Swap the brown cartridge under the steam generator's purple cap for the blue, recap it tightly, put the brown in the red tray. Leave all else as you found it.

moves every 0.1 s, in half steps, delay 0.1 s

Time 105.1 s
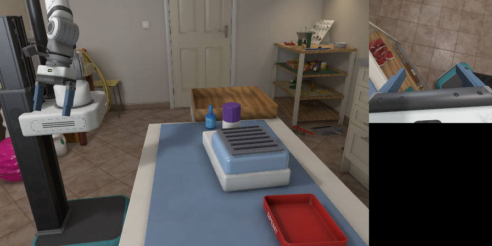C521 R402562440481591464411499545110e384449526

hold
R514498502500502500500
R536496506499504498500
R569494511499520491500
R598490517496542483500
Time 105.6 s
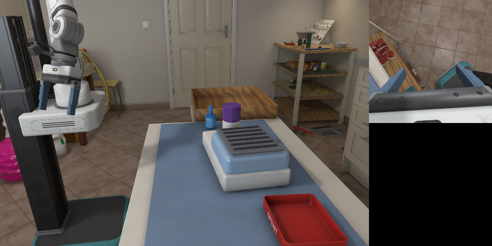C521 R408561441481591464412500548110e385450526

R609490519494562475500
R603492521491578467500
R593492518492590464500
R585492516493592466500
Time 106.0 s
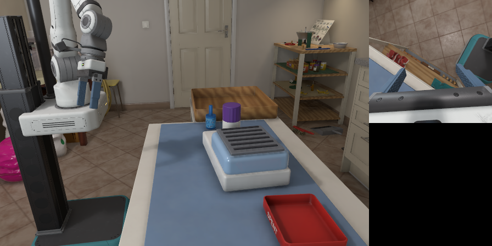C521 R429559445483593468447519583110e392451523

R584492515494592467500
R581492514493594469500
R581492514494594470500
R582494516495594472500
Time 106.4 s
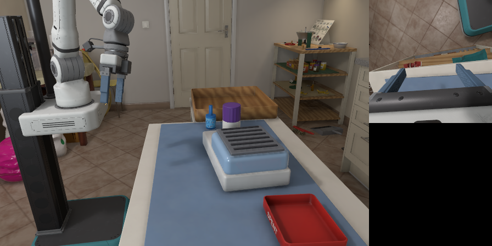C521 R447557448486595474517528594110e399453520

R582494516496594473500
R582492516496594473464
R582494516497594475500
R580494517498596477500
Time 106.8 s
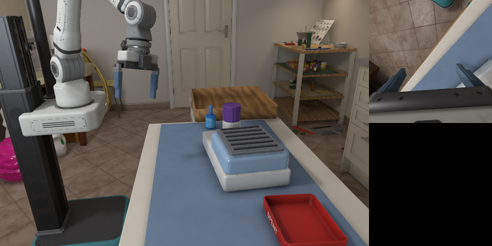C521 R465556452489597480578521559110e407456517

R581496514499596478500
R581496514499596478500
R582498516499596481500
R582500516500596483500
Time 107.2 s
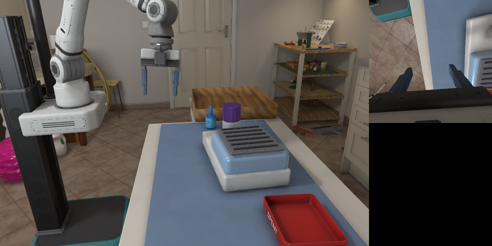C521 R482555455492599486600507493075e417461514

R582502516501596484500
R582502516502598486500
R582504516502598486500
R582508516504598488500
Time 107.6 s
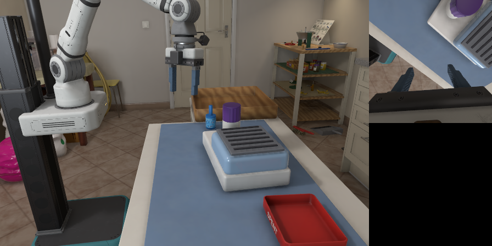C521 R500555459495600492571498429074e427468511

R585510516505598489500
R589512516506596491500
R599518519504588492500
R607526520504574495500
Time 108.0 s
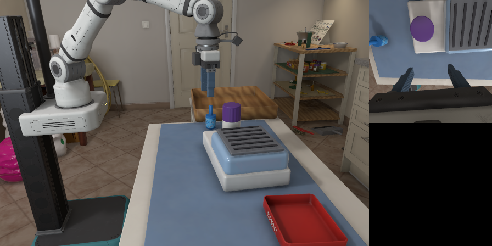C521 R518557463498600498508498400074e439479508

R596528518505550497500
R570524512503524498500
R536512506500508497500
R514504502499502498500
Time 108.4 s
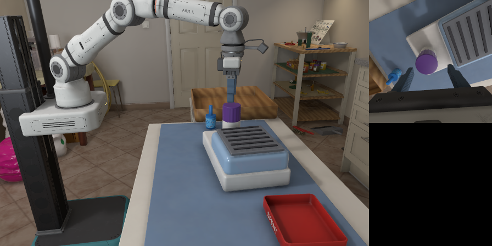C521 R536563466499600501477500403074e453496506

hold
R499500498
hold
hold
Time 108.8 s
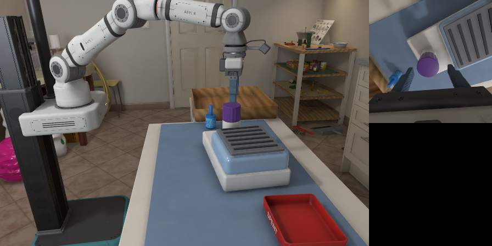C521 R537563466500600500476500403074e454498506

R496516505
R494536512
R495554513
R497562507500498500500
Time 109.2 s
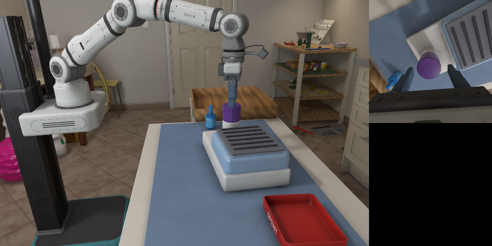C521 R536568468500600500476500403074e454497507

R498554501
R498536501
R498516501
hold
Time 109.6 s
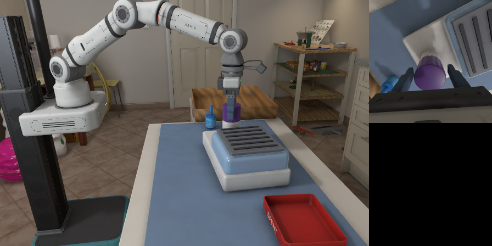C521 R536578468500600500477500403074e455499507

hold
R500498500500500500470
hold
hold
hold
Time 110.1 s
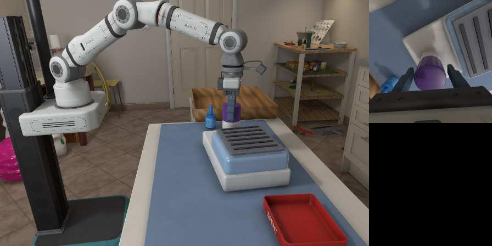C521 R536578468500600500477500403068e455499507

hold
hold
hold
hold
R499500498500450500500
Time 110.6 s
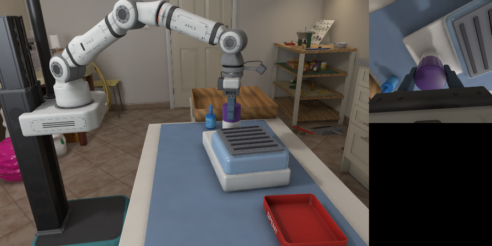C521 R536578468500600500477500403057e455499507

R499500498500400500500
R499500498499378498500
R499500498499376498500
R499500498499376498500
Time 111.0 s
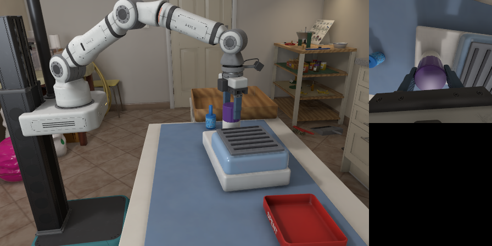C521 R536578468500600500544500410057e455499507

R499500498499376498500
R499500498500376497500
R499500498500376497500
R499500498500376497500
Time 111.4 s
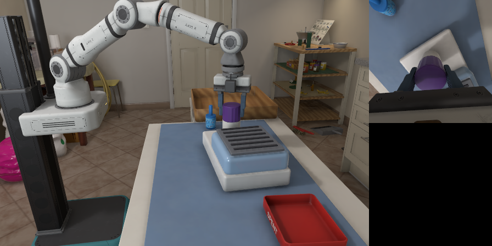C521 R536578468499600500598501479057e455499507

R499500498502376499500
R500500497502378499500
R500500497502378499500
R502500499502376499500
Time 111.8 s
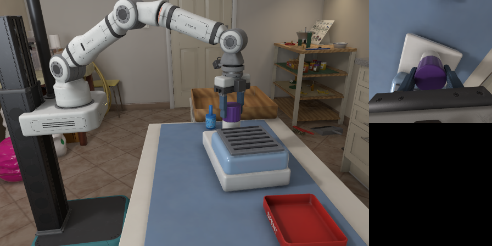C521 R536578468499600499578501563057e455499507

R500500500502376499500
R500500500502376499500
R500500500502376499500
R500500500502378499500
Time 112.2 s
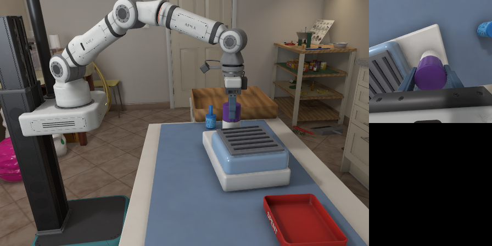C521 R536578468500600499498501600057e455498507

R500500500502378499500
R500500500503378500500
R500500500503378500500
R500500500503378500500
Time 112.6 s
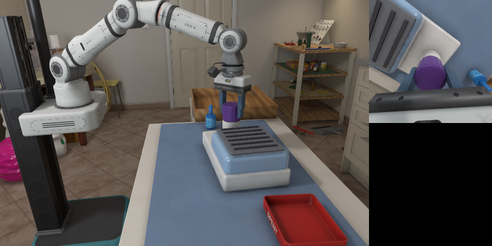C521 R536577468500600499421501561057e455498507

R500500500500378500500
R500500500500378500500
R500500500500376500500
R500500500500376500500
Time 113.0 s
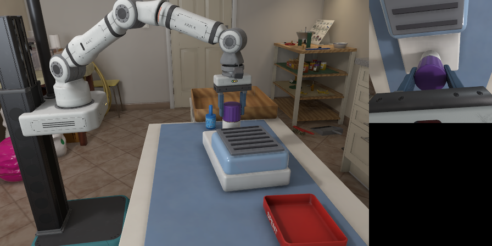C521 R536577468500600500403500476057e454498507

R500500500500386500510
R500500500500428500509
hold
R499498498500496500500
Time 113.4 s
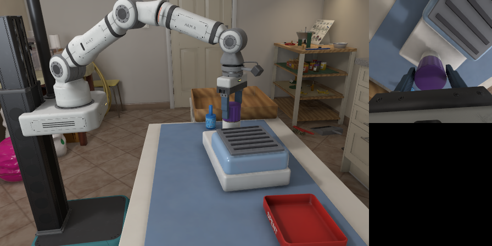C521 R536577468500600500438500421067e455498507

hold
hold
R500500500
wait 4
R500500500500550500500
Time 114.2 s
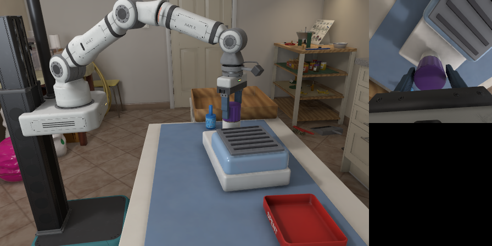C521 R536577468500600500438500421066e455498507

R500500500500600500500
R498500501500620500500
R498498501501622502500
R500498500501622502500
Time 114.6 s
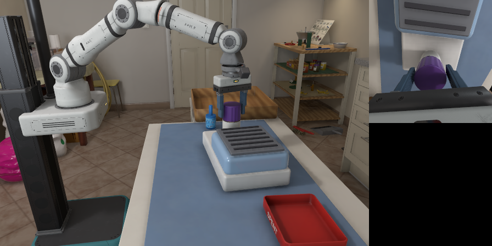C521 R536577468500600500402500478066e454498507

R500500500500622500500
R500500500500622500500
R500498500500622500500
R500500500501622502500
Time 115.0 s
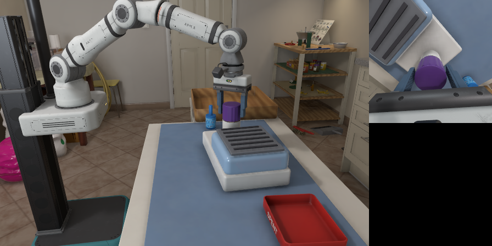C521 R536577468500600500422500563066e454498507

R500500500501622502500
R500500500500622500500
R500500500500622500500
R498498501501622502500
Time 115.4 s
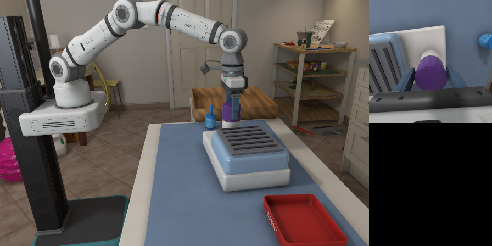C521 R536577468500600500501500600066e455499507

R498500501501622502500
R500500500500622500500
R500500500500622500500
R500498500500622500500
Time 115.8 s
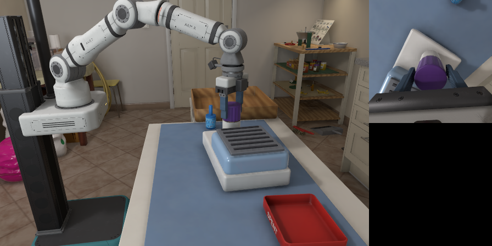C521 R536577468500600500579500562066e455498507

R500500500501622502500
R500500500501622502500
R499500498500624500500
R499498498500624500500
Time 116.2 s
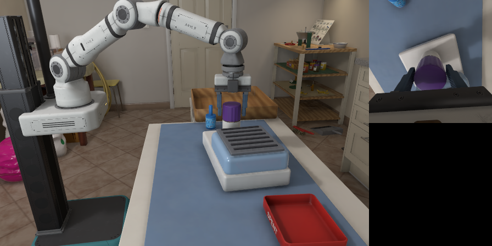C521 R536578468500600500597500477066e455499507

R500498500500622500500
R500500500500622500500
R500500500500614500478
R500498500500572500500
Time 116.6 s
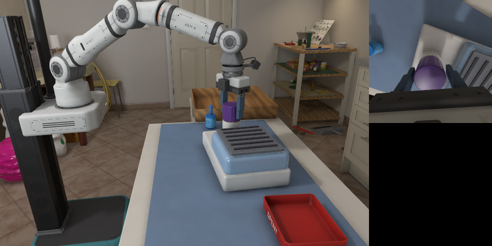C521 R536577468500600500542500409066e455498507

R500500500500526500500
hold
R499500498500500500500
hold
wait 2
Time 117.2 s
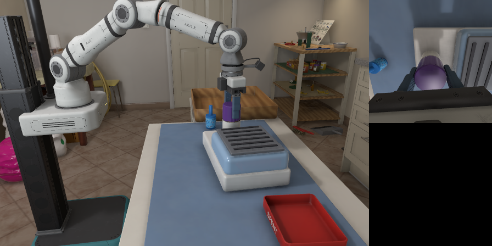C521 R536577468500600500522500402057e454498507

R499500498500450500500
R499500498500400500500
R499500498500378500500
R499500498499376498500
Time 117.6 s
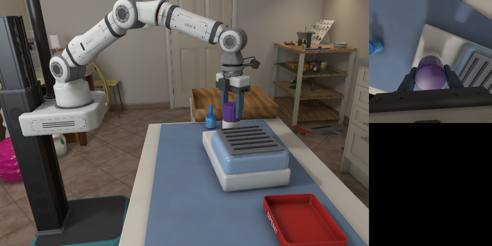C521 R536577468500600500563500422057e455498507

R499500498499376498500
R499500498499376498500
R499500498499376498500
R499500498499376498500
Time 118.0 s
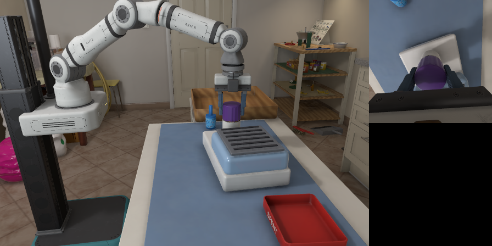C521 R536577468499600500600501501057e455499507

R500500500500376497500
R500500500500376497500
R500500500500376497500
R500500500500376497500
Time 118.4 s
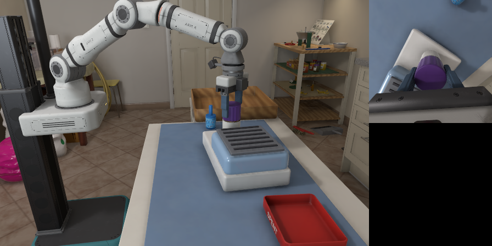C521 R536577468499600500562501579057e455499507

R500500500502376499500
R500500500502376499500
R500500500502378499500
R500500500502378499500
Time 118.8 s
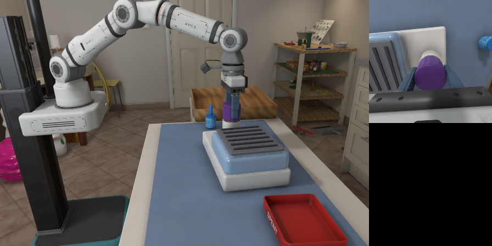C521 R536577468499600499476501597057e455498507

R500500500502378499500
R500500500502378499500
R500500500502376499500
R500500500503376500500
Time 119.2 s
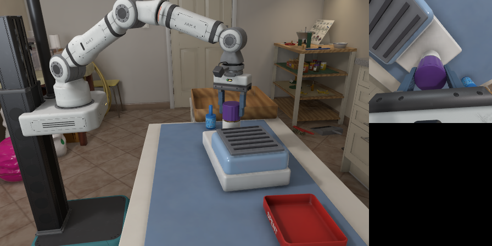C521 R536577468500600499409500542057e454498507

R500500500503378500500
R500500500503378500500
R500500500500378500500
R500500500500386500510
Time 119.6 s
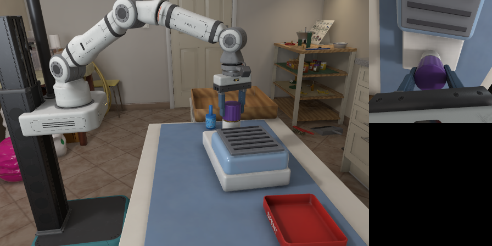C521 R536577468500600500411500455057e454498507

R499500498500428500509
R499500498500472500500
R500500500
hold
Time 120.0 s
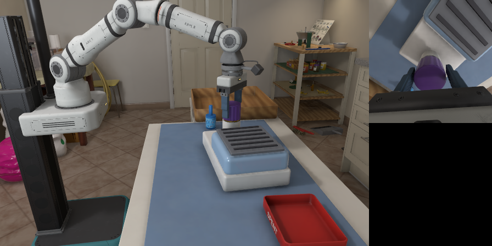C521 R536577468500600500439500421066e454498507

hold
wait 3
R500500500500550500500
R500500500501600502500
R500500500501620502500
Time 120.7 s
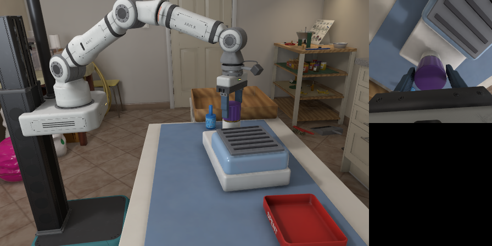C521 R536577468500600500428500430066e454498507

R500500500500622500500
R500498500500622500500
R500498500500622500500
R499500498500622500500
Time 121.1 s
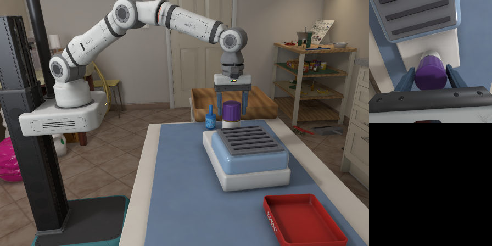C521 R536577468500600500401500512066e454498507

R498500501501622502500
R498498501501622502500
R500500500501624502500
R500500500500624500500
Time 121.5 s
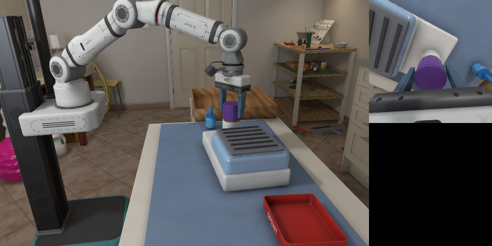C521 R536577468500600500447500585066e454498507

R499500498500622500500
R500498500500622500500
R500500500501622502500
R500500500501622502500
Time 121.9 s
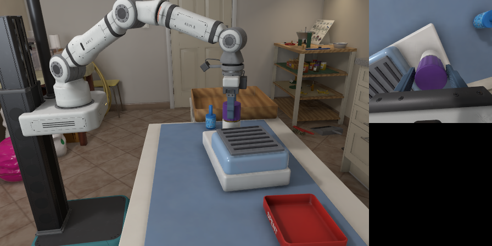C521 R536577468500600500534500594066e454498507

R500500500501622502500
R500498500500622500500
R500498500500622500500
R500498500500622500500
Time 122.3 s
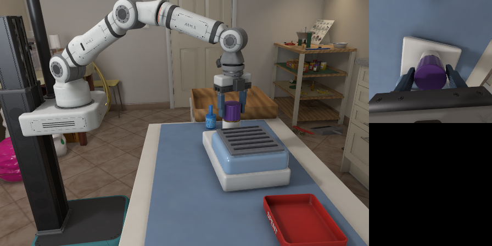C521 R536577468500600500595500532066e455499507

R500500500500622500500
R498500501500622500500
R498500501501622502500
R500500500501622502500
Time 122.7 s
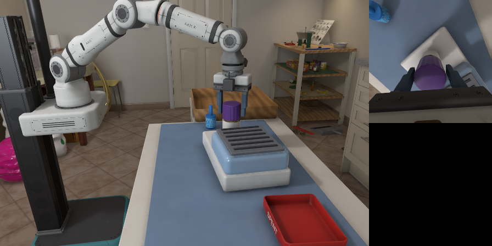C521 R536577468500600500584500445066e454498507

R500500500500614500477
R500498500500572500500
R500498500500528500500
hold
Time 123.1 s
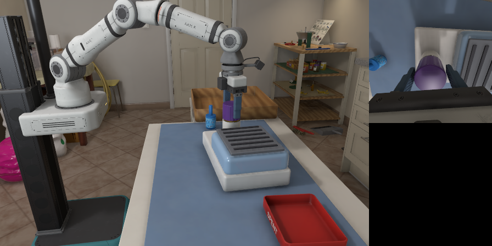C521 R536577468500600500524500403063e454498507

hold
hold
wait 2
R499500498500450500500
R499500498500400500500
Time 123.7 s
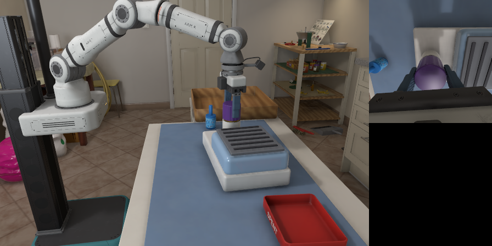C521 R536577468500600500521500402058e455498507

R499500498499378498500
R499500498499378498500
R499500498499378498500
R499500498499378498500
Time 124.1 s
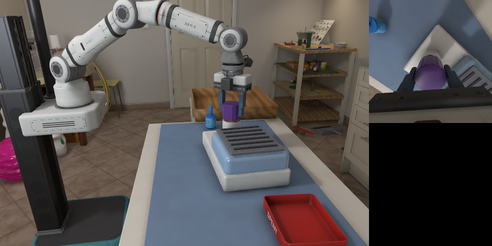C521 R536576468500600500585501448058e455498507

R499500498500378497500
R500500500500378497500
R500500500500376497500
R500500500500376497500
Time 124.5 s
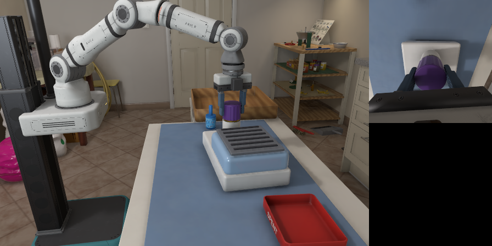C521 R536576468499600500594501534058e455499507

R500500500500378497500
R500500500502378499500
R500498500502378499500
R500494500502378499500
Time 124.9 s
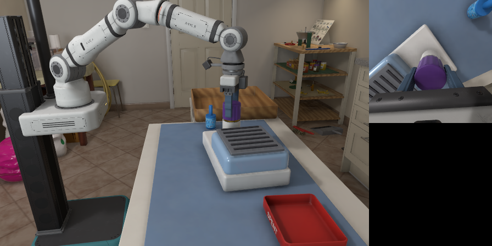C521 R536576468499600499531501595058e455498507

R500490500502378499500
R500488500502378499500
R500488500502378499500
R500486500502378499500
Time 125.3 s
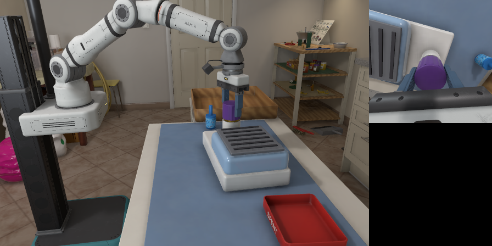C521 R536576468500600499445501584058e454498507

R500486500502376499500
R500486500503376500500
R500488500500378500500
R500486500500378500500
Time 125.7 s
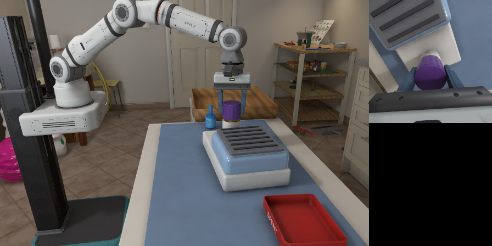C521 R536576468500600500400500509058e454498507

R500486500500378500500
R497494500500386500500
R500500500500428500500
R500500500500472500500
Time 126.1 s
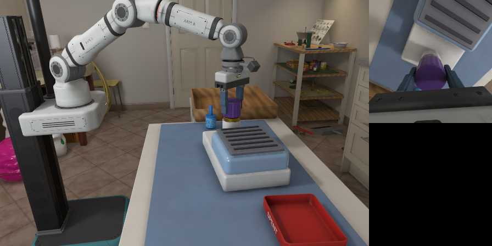C521 R536574468500600500429500429059e454497507

hold
hold
R500510500
R500520500500500500510
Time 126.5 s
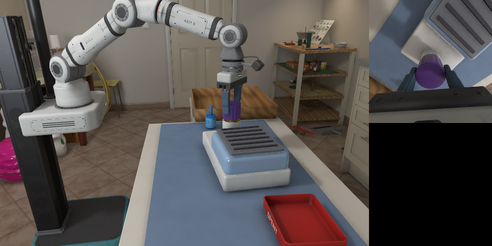C521 R536574468500600500439500421058e454497507

R500522500501500502509
hold
R499520498500502500500
hold
